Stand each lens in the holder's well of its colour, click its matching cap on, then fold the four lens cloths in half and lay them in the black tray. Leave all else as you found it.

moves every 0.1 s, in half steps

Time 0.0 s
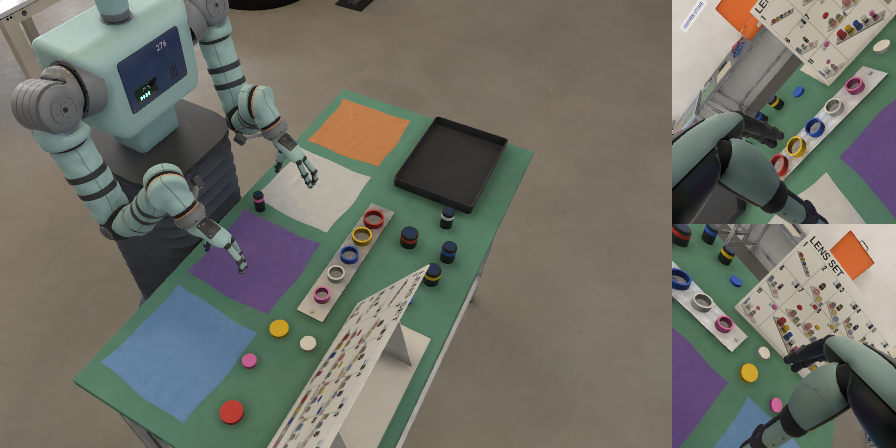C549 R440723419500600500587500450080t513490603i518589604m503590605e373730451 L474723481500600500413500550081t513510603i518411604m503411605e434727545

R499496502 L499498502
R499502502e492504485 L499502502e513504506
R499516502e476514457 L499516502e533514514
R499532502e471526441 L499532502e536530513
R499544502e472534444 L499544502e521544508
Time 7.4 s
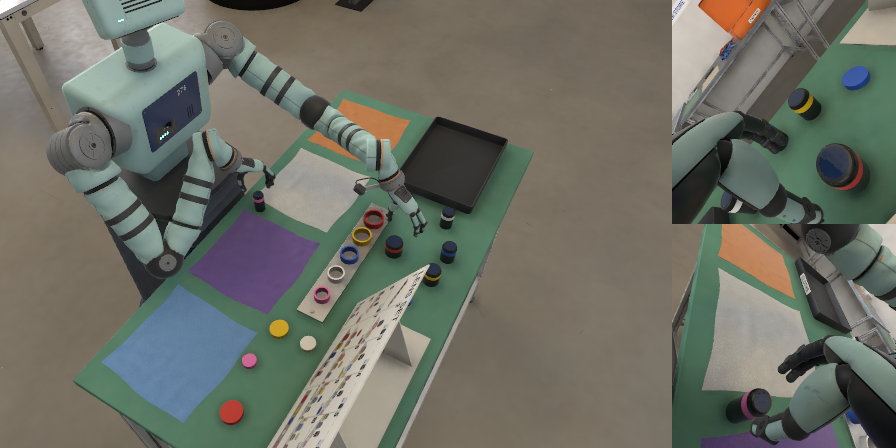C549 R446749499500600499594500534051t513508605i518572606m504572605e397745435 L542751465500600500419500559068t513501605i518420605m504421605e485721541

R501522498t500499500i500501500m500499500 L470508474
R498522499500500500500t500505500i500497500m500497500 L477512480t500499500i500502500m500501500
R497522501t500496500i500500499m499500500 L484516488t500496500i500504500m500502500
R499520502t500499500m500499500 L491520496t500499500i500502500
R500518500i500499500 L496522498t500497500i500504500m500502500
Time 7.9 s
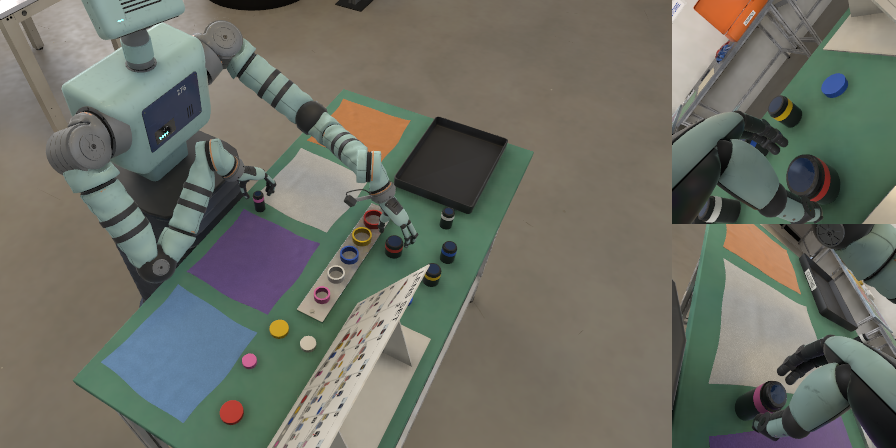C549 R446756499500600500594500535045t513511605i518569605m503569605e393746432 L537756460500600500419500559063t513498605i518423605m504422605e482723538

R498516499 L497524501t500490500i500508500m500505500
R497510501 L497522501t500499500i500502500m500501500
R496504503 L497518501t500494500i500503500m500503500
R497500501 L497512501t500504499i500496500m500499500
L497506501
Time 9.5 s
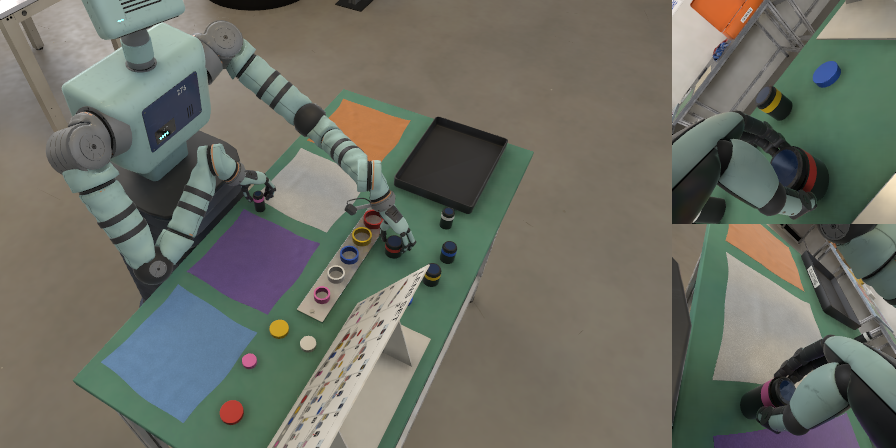C549 R446759499500600500594500535029t513519604i518560605m504562605e392747431 L537762460500600500419500559044t513489605i518434605m504431605e481724538

Rt500504500i500495500m500495500 Lt500496500i500500501m500505500
Rt500499500i501500500m500495500 Lt500501500i500499500m500505500
Rm500495500 Lm500505500
Rt500501500i500498500m500499500 Lt500491499i500507499m500503499
Rt501513497i499491498m500498499 Lt501478496i500514497m500505498
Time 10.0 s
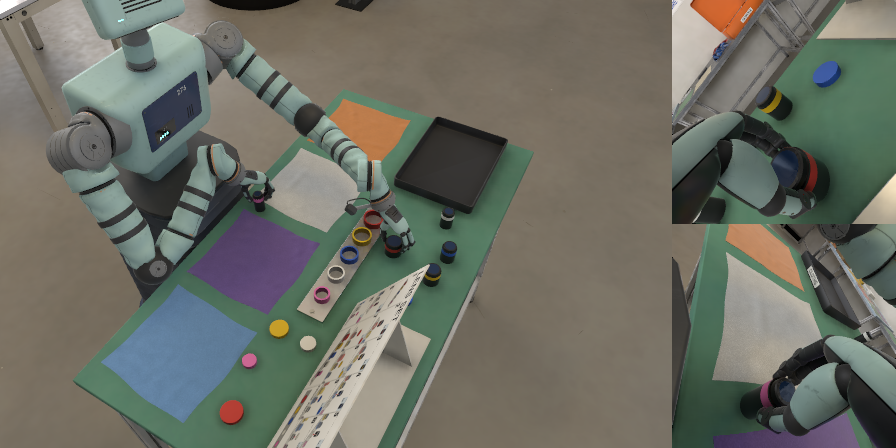C549 R446759499500600500594500535027t513518605i518558606m504557605e392747431 L537762460500600500419500559041t513489605i518435605m504435605e481724538

Rt502520495i499487497m500497498 Lt502468492i499520496m500508498
Rt501516496i499490497 Lm500509498
R497496501t501517495i499488496m500495498 Lt503469491i499520495m500511497
Rt502520494i499486496m500494498
hold
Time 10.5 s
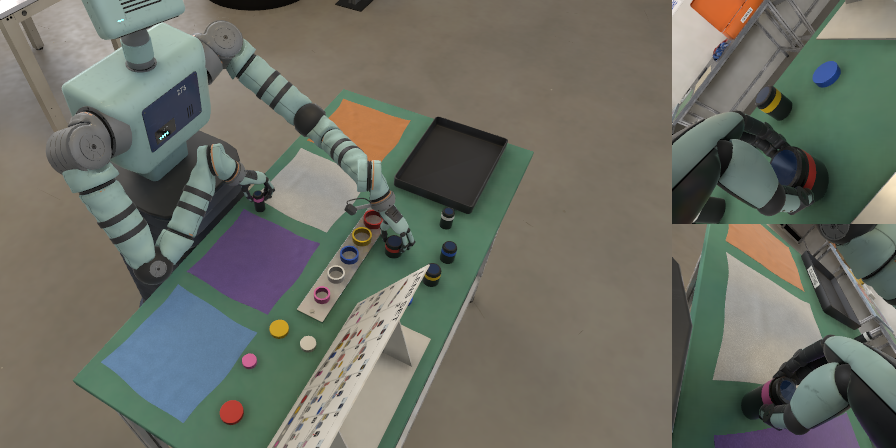C549 R446759499500600500594500535023t512521604i518557605m503557605e392747432 L537762460500600500419500559039t513487604i518435605m503435605e481724538

Rt502521493i500485495
Rm501494498
Rt502522493m501493498
Ri499484495
R499494502t503523492 L497492501
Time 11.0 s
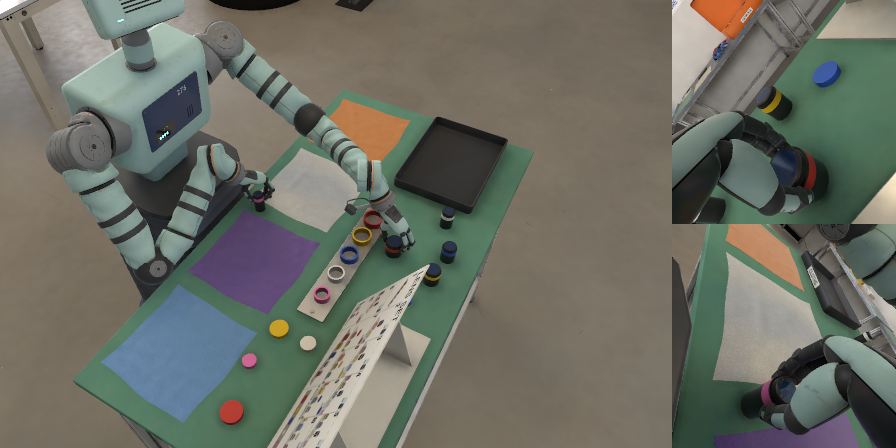C549 R446759499500600500594500535023t512521604i519557605m504557605e392747432 L537762460500600500419500559039t513486604i518435605m503435605e481724538

R499488502t503524492 L497488501
R497480501i498483494m500492497 L497480501
R497472501t504525491 L497470501
R499466497 L497462501
R499464493500502500500t504528489i498481493m500491497 L496460505
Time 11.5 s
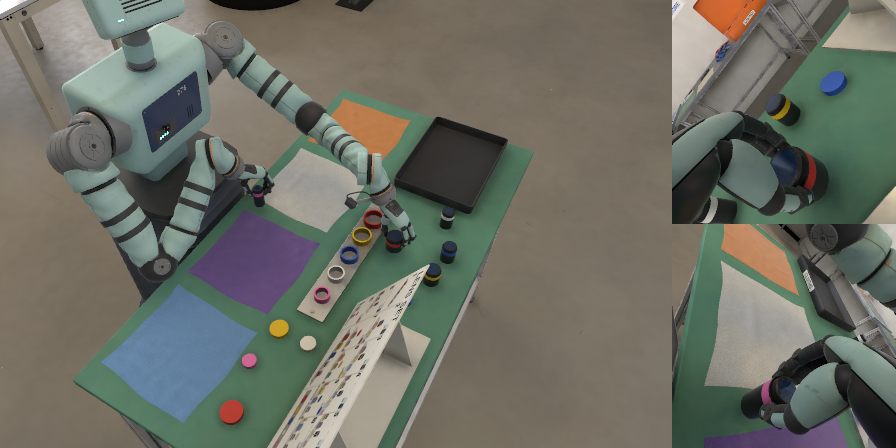C549 R446753498500600500594500534022t512522604i519557605m503557605e394746433 L537756460500600500419500559039t513486604i518435605m503435605e482723538

R500470482500504500500 L494466513
R502476468500508500500t504527489 L489472519
R505484453500510500500 L483482530
R507492444500512500500 L481488540
R508496437500512500500 L475494546
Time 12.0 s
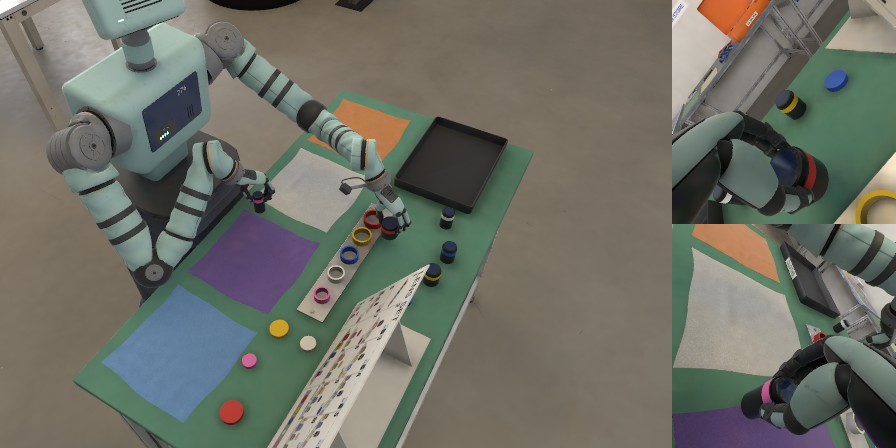C549 R448749486500600501597500526022t513522604i518557605m503557605e393744428 L533751467500600500419500559039t513486604i518435605m503435605e482726544

R508496437498512499500 L476496550
R508494437498514499500 L476496550
R508494437500514500500 L476498549
R508496437500514500500 L477500547e495514542
R508496437497514501500 L479500543
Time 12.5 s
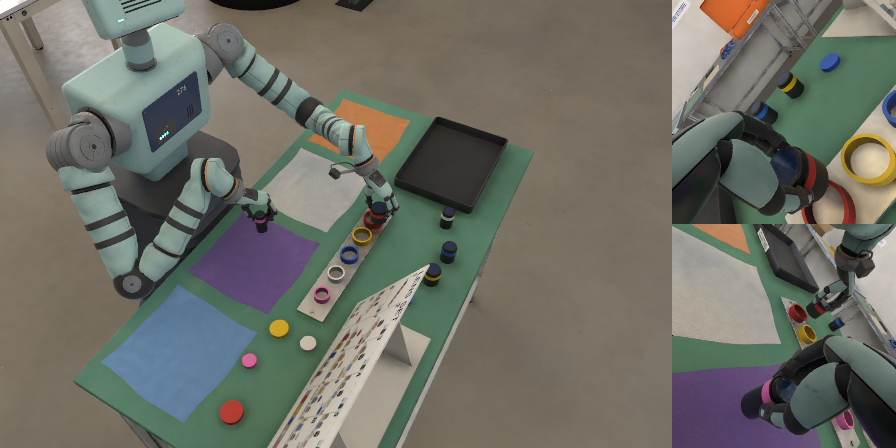C549 R452748469500600501599500514022t513522604i518557605m503556605e386741418 L527751480501600500419501559039t513486604i518435605m503435605e480732557

R509496435497514501500 L482502533
R509496435500512500500 L487506523
R506496436500512500500 L494508513
R506494436498514499500 L497510507
R508494437498514499500 L496506503
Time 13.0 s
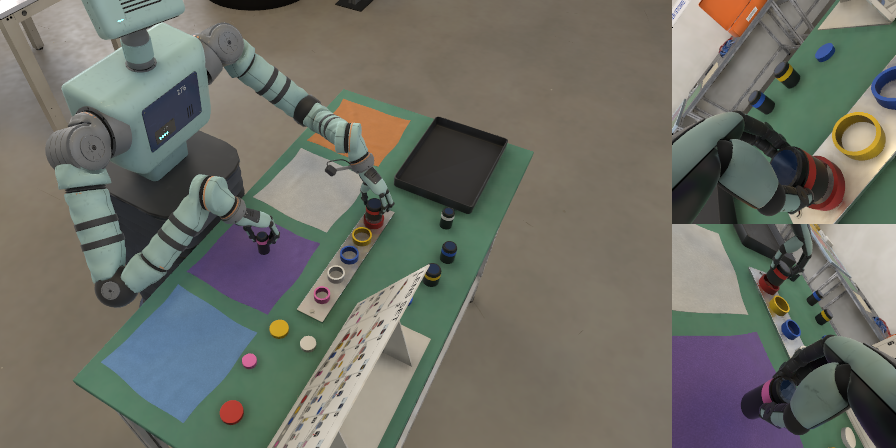C549 R455748451500600501600500501022t513522604i518557605m503556605e379737410 L525754485500600500419500559039t513486604i518435605m503435605e478735563

R507496439500514500500t502527490 L497500501
R507496444500512500500e483494489
R506494452498510499500
R502496468498506499500
R502496481498504499500
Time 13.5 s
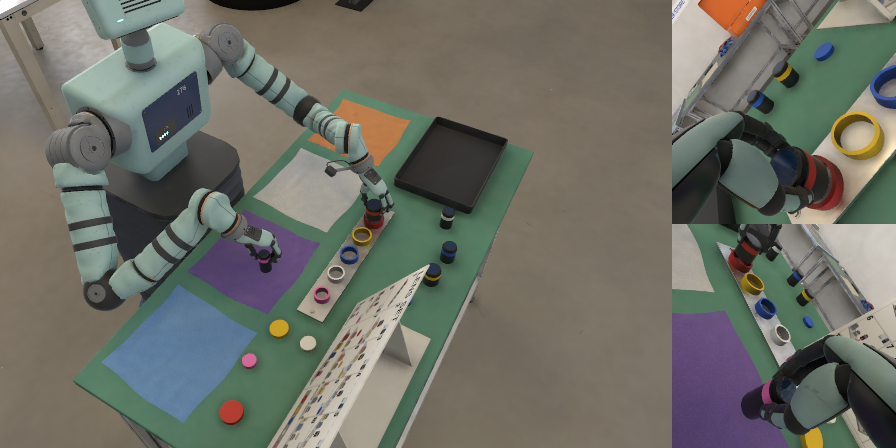C549 R457748438500600501600500492022t512522604i518557605m503557605e375735407 L525754485500600500419500559039t513486604i518435605m503435605e477735563

R500498491
hold
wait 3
R499496502
R498496504
R498496504
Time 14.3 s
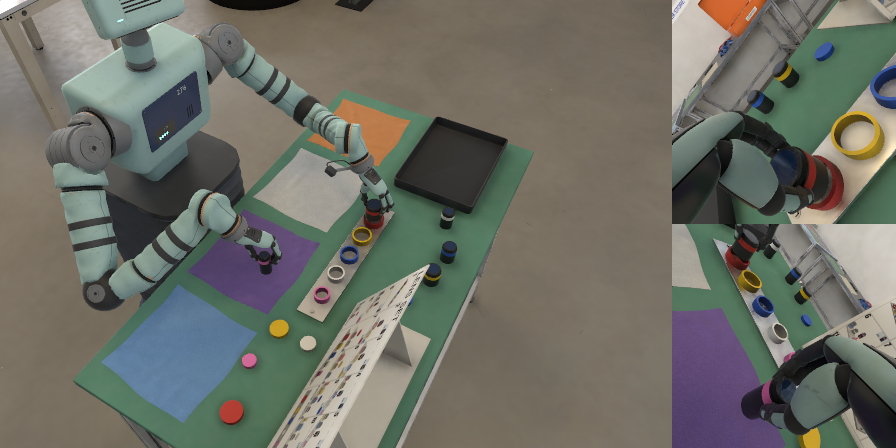C549 R457748437500600500600500492022t512522604i518557605m503557605e375735406 L525754485500600500419500559039t513486604i518435605m503435605e477735563

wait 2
L499498502
L499500502
L497502501
L497504501
L499506502
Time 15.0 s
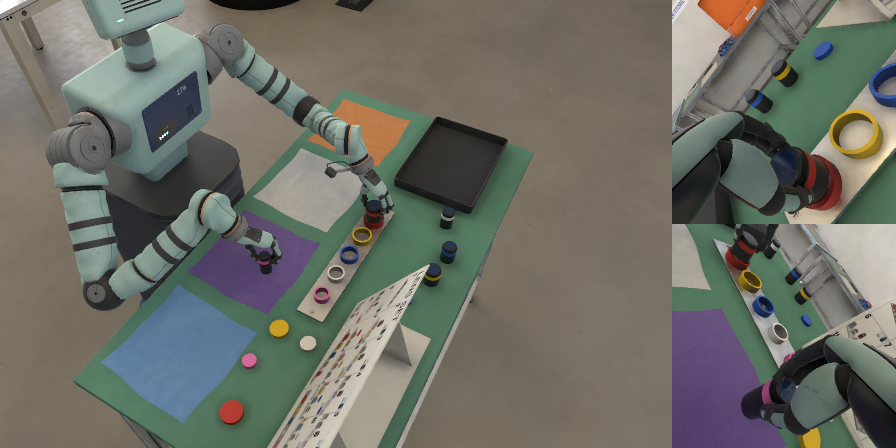C549 R457748437500600500600500492022t512522604i518557605m503557605e375735407 L525756485500600500419500559039t513486604i518435605m503435605e477735563

L499508502
L497508501
L497508501
L499508502
L499508502
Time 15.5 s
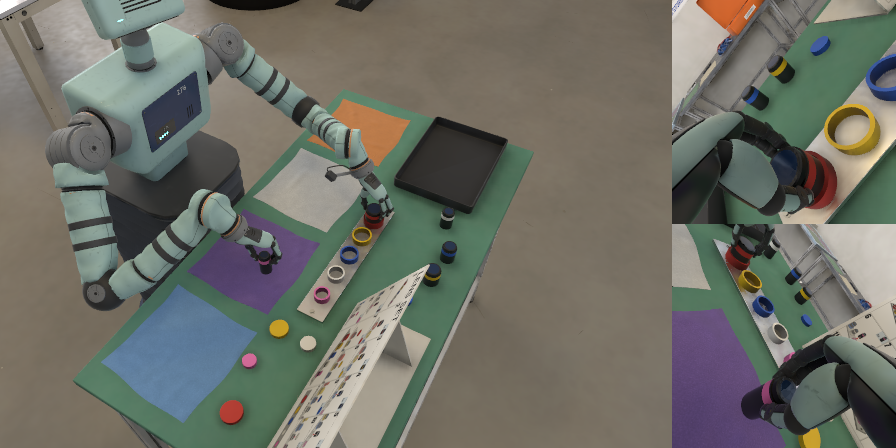C549 R457748437500600500600500492022t512522604i518557605m503557605e375735406 L525759485500600500419500559039t513486604i518435605m503435605e476736563

L497506501
L497506501
L497504501
L497502501
hold
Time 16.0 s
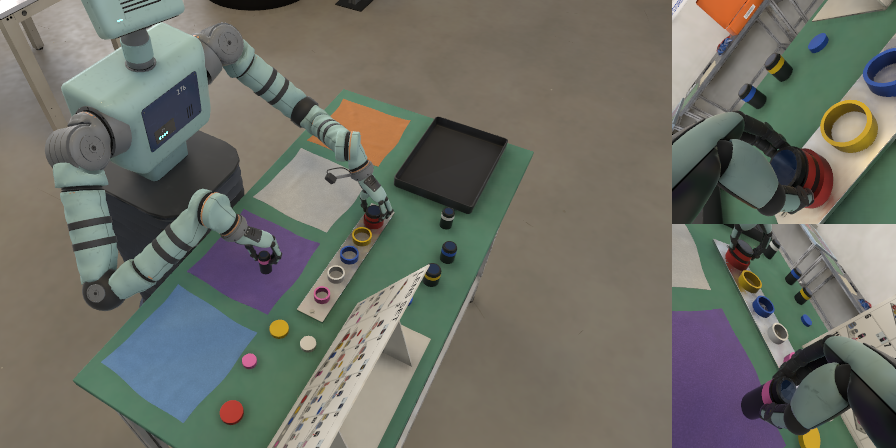C549 R457748437500600500600500492022t512522604i518557605m503557605e375735407 L525761485500600500419500559038t513486604i518435605m503435605e476737563

hold
L499500502t501484497i499511498m501506499
L499498502t500499500i500500501m500501500
Lt500501500i500499500m500499500
Lt500501500i500498500m500498500
Lt500501500i500498500m500498500
Lt500502500i500497500m500497500
Lt500509500i500492500m500492500
Lt500511500i500490500m500490500
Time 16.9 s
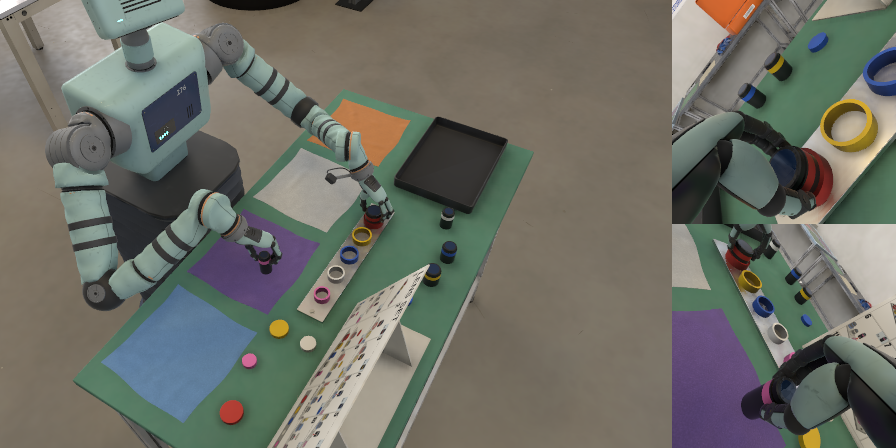C549 R457748437500600500600500492022t512522604i518557605m503557605e375735406 L525761485500600500419500559048t512491605i518430606m503431605e476737564

Lt500508500i500493500m500493500
Lt500503500
hold
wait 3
L497492501
L497486501m501499500
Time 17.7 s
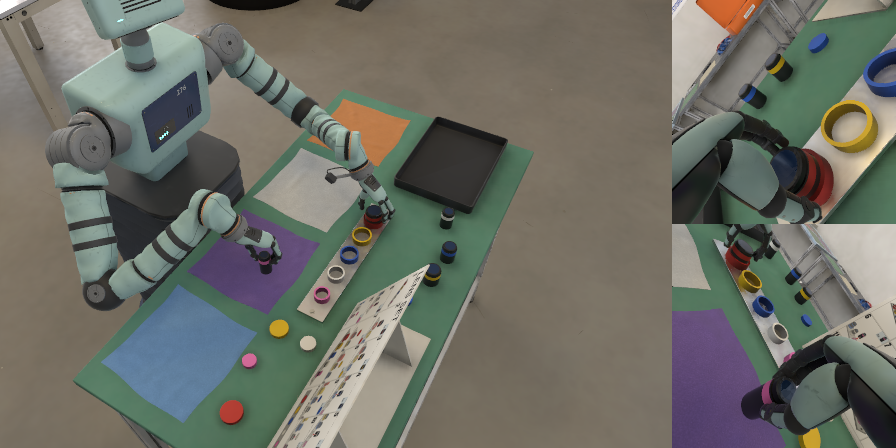C549 R457748437500600500600500492022t512522604i518557605m503557605e375735407 L525760485500600500419500559062t512498605i518423606m503424605e476737563

L499474502
L500464500i500499500
L502460496m500499500
L504458491t500501500
L510464478500502500500
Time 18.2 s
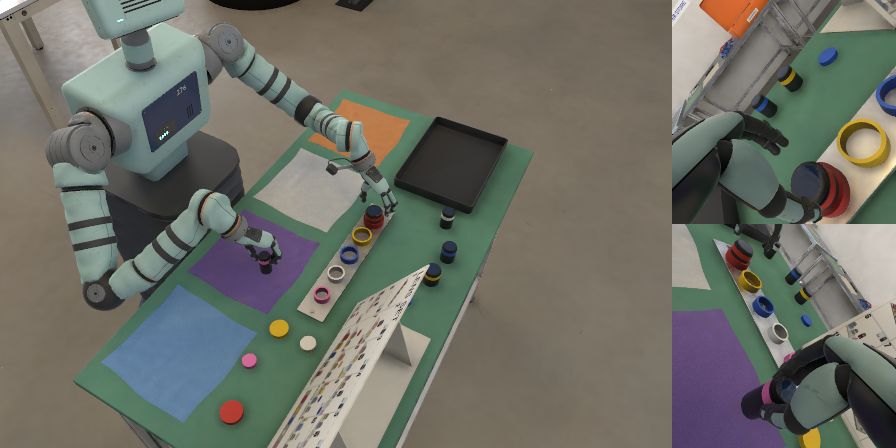C549 R457748437500600500600500492022t512522604i518557605m503557605e375735407 L526751483500600500419500559064t512499605i518423606m504423605e479734561

L519472465500504500500i500499500m500499500
L527478453500506500500
L533484447500506500500m500499500
L532486449500506500500
L526488455
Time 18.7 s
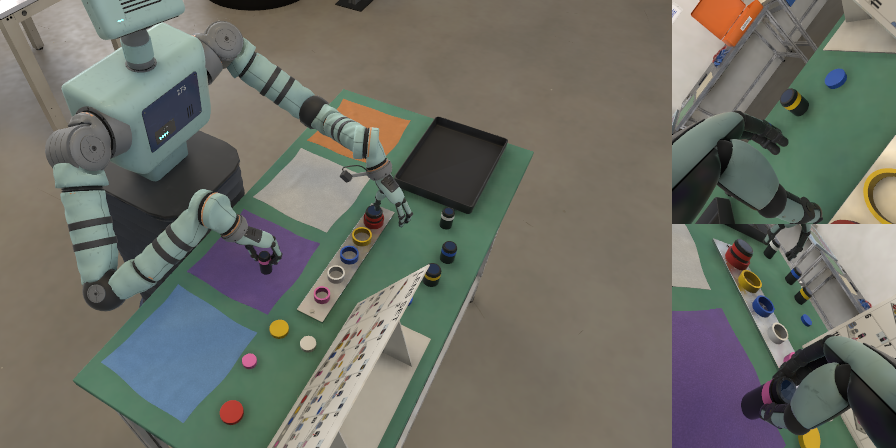C549 R457748437500600500600500492022t512522604i518557605m503557605e375735406 L535747470499600501423499563065t512499605i518422606m504422605e484725548

L518490468499504497500
L510492480
hold
L500496500
hold
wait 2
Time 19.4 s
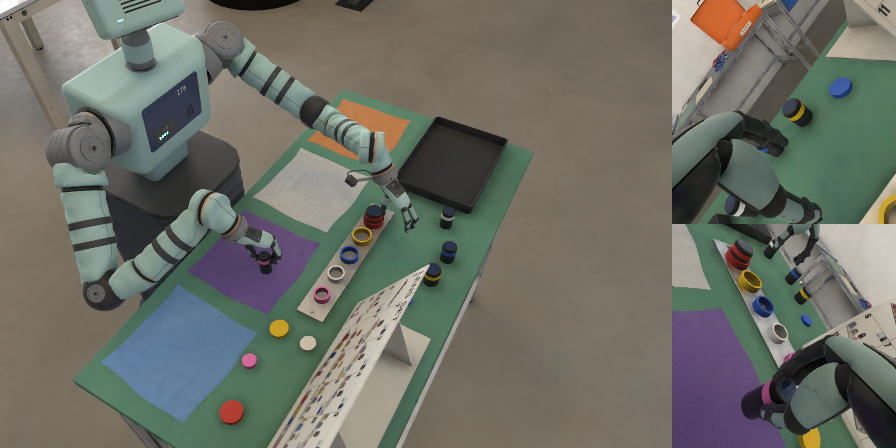C549 R457748437500600500600500492022t512522604i518557605m503557605e375735406 L537746466500600500424500565065t512499605i518422606m504422605e485722544

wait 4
L500496504
L501496507 B500500498
L502498510500498500500 B500500497
L503498512 B499500495
L504496515500498500500 B499500493
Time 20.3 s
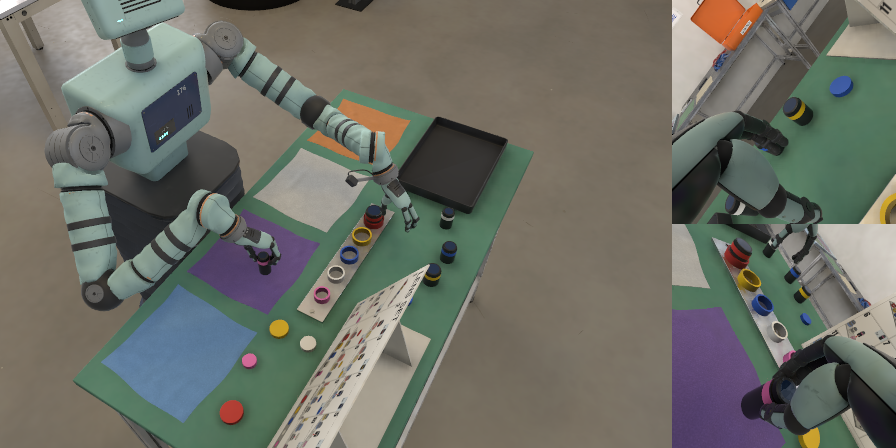C549 R456748437500600500600500491022t512522604i518557605m503557605e374735407 L537746466500600501424500565065t512499605i518422606m504422605e485722544

L504494520500496500500 B499500492
L507496523500496500500 B499500490
L509498527500496500500 B499500488
L512498530500494500500 B499500487
L513496533500494500500 B499500486
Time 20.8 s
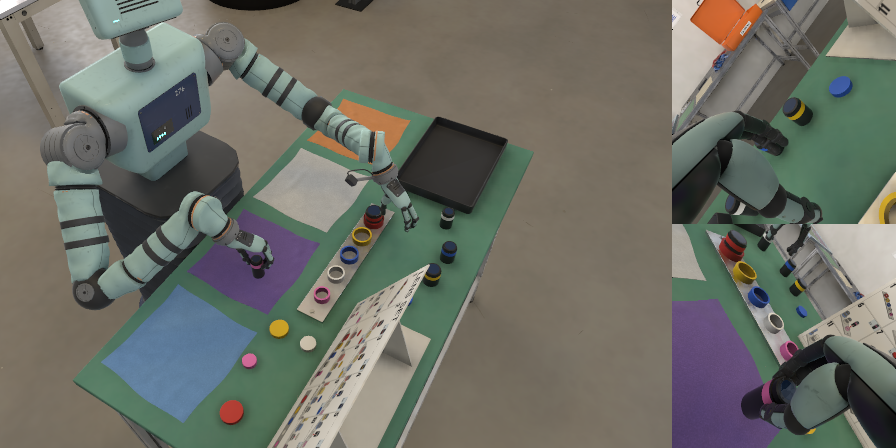C549 R452748434500600500599500487022t512522604i518557605m503557605e369735407 L537746466500600500424500564065t512499605i518422606m504422605e486723544

L512496535500494500500 B499500484
L513496537500492500500 B499500483
L515496538500492500500 B498500482
L515498543500492500500 B498500481
L516496545500492500500 B498500480
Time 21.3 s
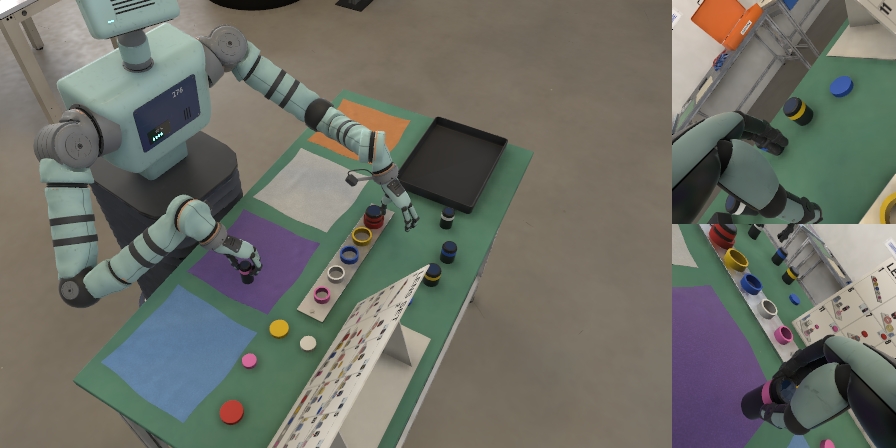C549 R446748430500600500598500480022t512522604i518557605m503557605e361735409 L537746467500600500423500564065t512499605i518422606m504422605e488725545

L518498546500492500500 B498500479
L519498547500490500500 B498500478
L518496549500490500500 B498500477
L519496552500490500500 B498500477
L519498552500490500500 B498500476
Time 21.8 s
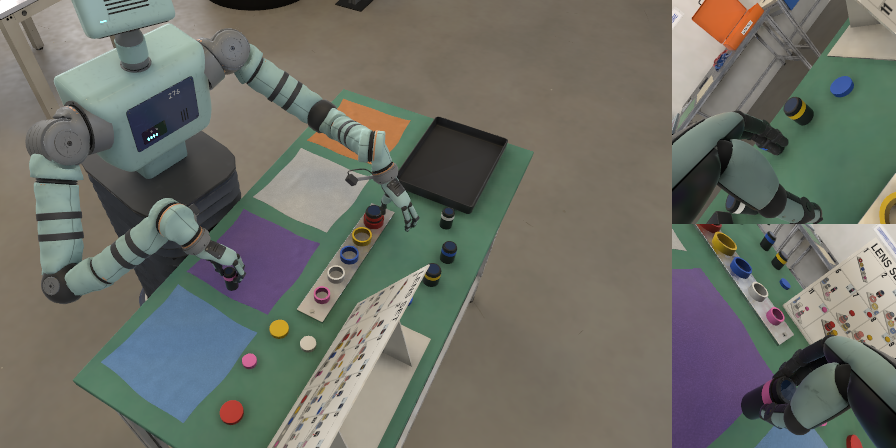C549 R437748425500600500596500472022t512522604i518557605m503557605e350735411 L537746467500600500423500564065t512499605i518422606m504422605e490726545

L519496552500492500500 B498500476
L519496552500492500500 B498500476
L519498552500490500500 B498500476
L519498552500490500500 B498500476
L519498552502490501500 B498500476
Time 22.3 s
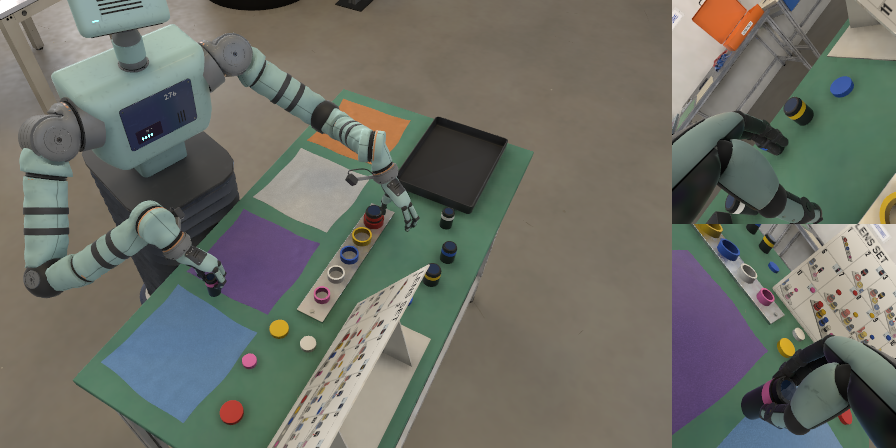C549 R427748421500600500593500463022t512522604i518557605m503557605e340735415 L537746467500600499423500564065t512499605i518422606m504422605e492727546

L519496552502490501500 B498500476
L520496550501490498500 B498500477
L518496549501490498500 B498500478
L517496548500492500500 B498500478
L516496545500492500500 B498500479
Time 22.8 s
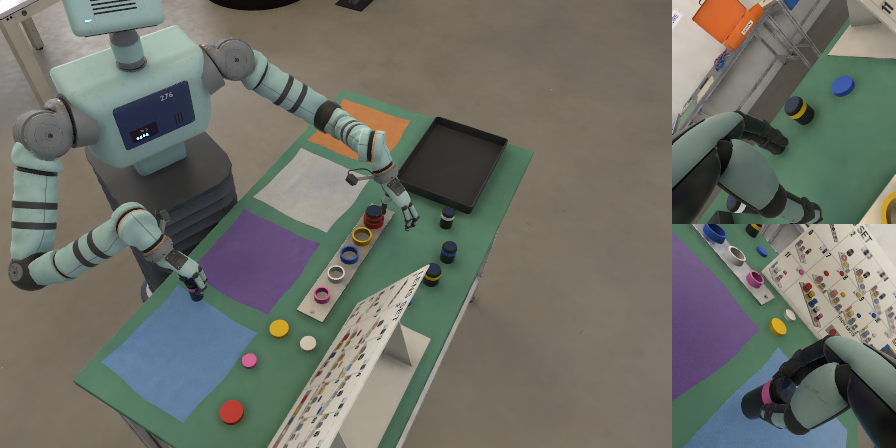C549 R417748418500600500589500455022t512522604i518557605m503557605e330735420 L537746467500600500423500564065t512499605i518422606m504422605e493728547

L517498544500492500500 B498500480
L516498541500492500500 B498500481
L515496538500492500500 B499500482
L514496536500492500500 B499500483
L511498532502494501500 B499500484
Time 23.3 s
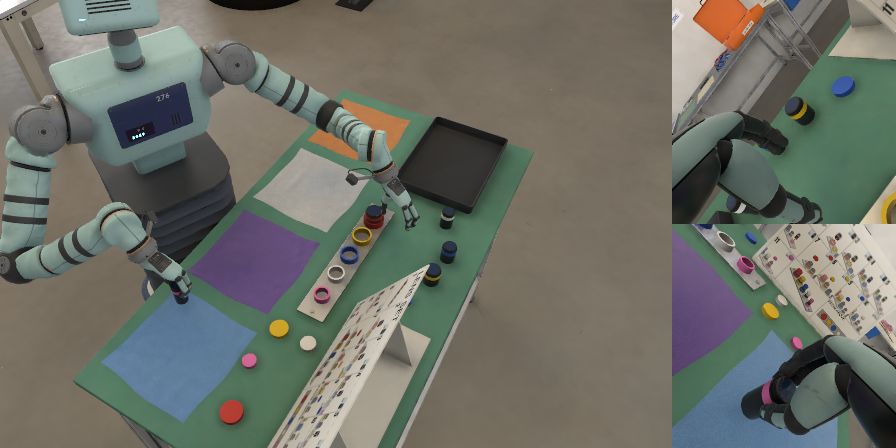C549 R409748416500600500586500449022t512522604i518557605m503557605e322735424 L538746467500600500423500564065t512499605i518422606m504422605e495728547

L509496531502496501500 B499500486
L510496529500496500500 B499500487
L508498524500494500500 B499500489
L507496521 B499500490
L505496518501496498500 B499500492
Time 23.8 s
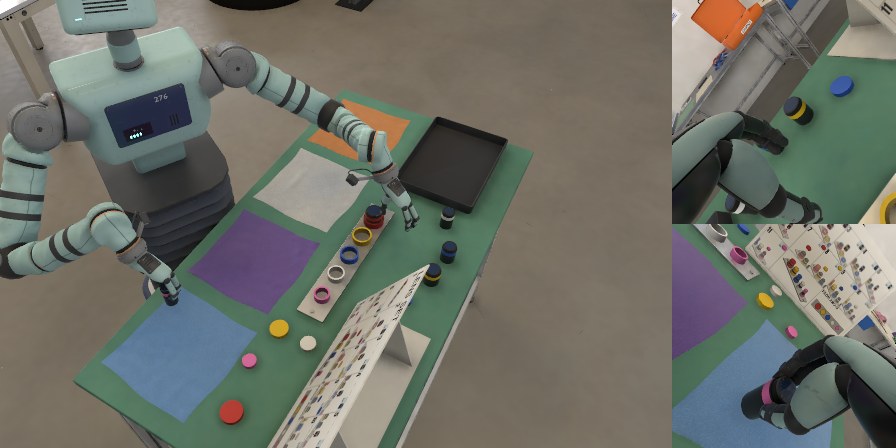C549 R404748415500600500583500445022t512522604i518557605m503557605e317735427 L538746467499600500423499564065t512499605i518422606m504422605e496727547

L502496514 B499500494
L502496510 B499500495
L501496507
L500498504 B500501499
hold
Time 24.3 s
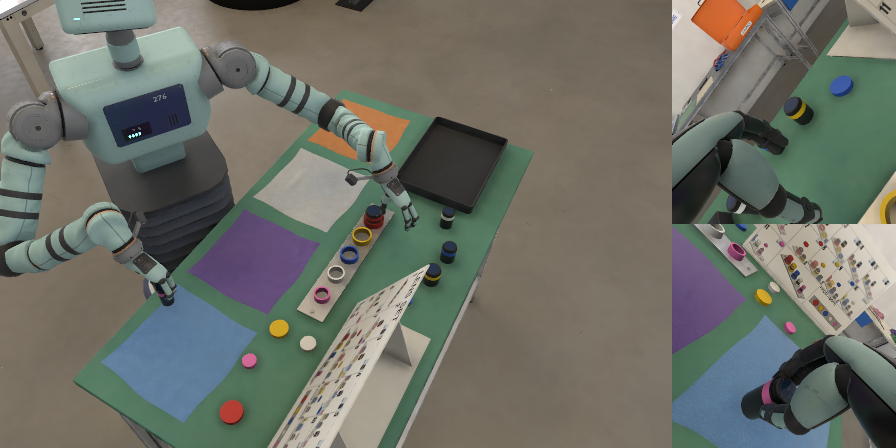C549 R402748415500600500582500443022t512522604i518557605m503557605e315735428 L537746467500600500424500564065t512499605i518422606m504422605e496727548

hold
hold
hold
L500496496
L505498489
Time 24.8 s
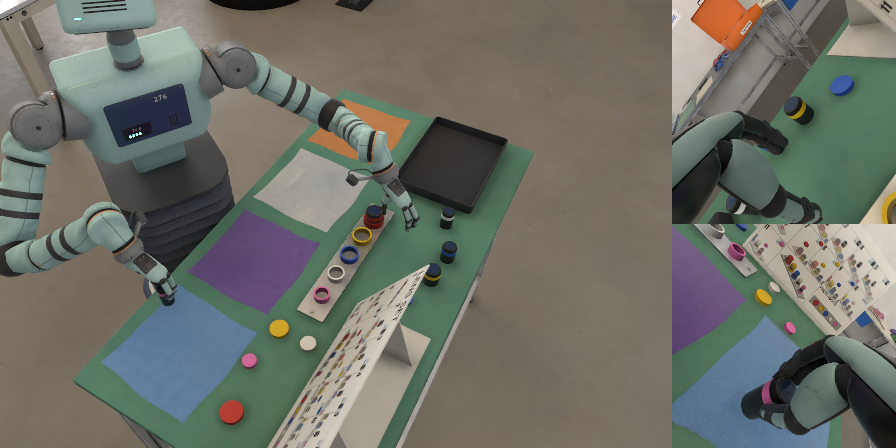C549 R402747415500600500582500443022t512522604i518557605m503557605e316735428 L538746467500600500424500564065t512499605i518422606m504422605e496727547

L515498478
L523500467
L528502456t501496500i500501500m500502500
L533500450t500499500i500500499m500501500
L535500446t500497500i500501500
